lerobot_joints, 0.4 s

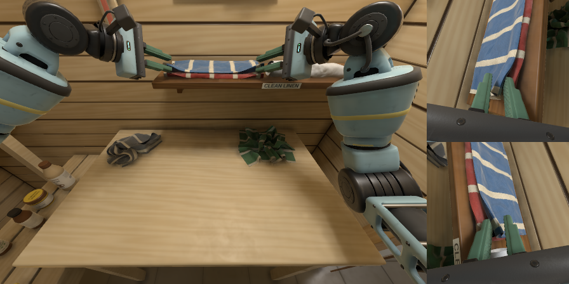R joints 97 18 -16 95 -124 85 -71, 661 -136 1157, 67 63 -40, 53 -1 85, 19. L joints 114 39 -51 95 77 -60 120, 661 131 1160, 66 -63 -41, -53 0 -85, 19. Torso joints 355. Base. Head 0 42. Camera 216 0 1262, 74 0 -67, 0 -100 0
{"right_j1.pos": 96.5, "right_j2.pos": 17.8, "right_j3.pos": -15.7, "right_j4.pos": 95.5, "right_j5.pos": -124.0, "right_j6.pos": 85.3, "right_j7.pos": -71.5, "right_grip.pos": 17, "left_j1.pos": 113.7, "left_j2.pos": 39.2, "left_j3.pos": -50.7, "left_j4.pos": 94.6, "left_j5.pos": 77.5, "left_j6.pos": -59.9, "left_j7.pos": 119.7, "left_grip.pos": 17, "t1.pos": 354.8, "forward.pos": 0.0, "left.pos": 0.0, "turn_left.pos": 0.0, "pan.pos": -0.1, "tilt.pos": 42.0}

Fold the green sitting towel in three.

{"right_j1.pos": 95.0, "right_j2.pos": 20.4, "right_j3.pos": -14.1, "right_j4.pos": 102.7, "right_j5.pos": -121.8, "right_j6.pos": 88.7, "right_j7.pos": -67.6, "right_grip.pos": 20, "left_j1.pos": 112.9, "left_j2.pos": 44.4, "left_j3.pos": -48.2, "left_j4.pos": 100.9, "left_j5.pos": 79.7, "left_j6.pos": -61.8, "left_j7.pos": 121.6, "left_grip.pos": 20, "t1.pos": 354.8, "forward.pos": 0.0, "left.pos": 0.0, "turn_left.pos": 0.0, "pan.pos": -0.2, "tilt.pos": 41.9}
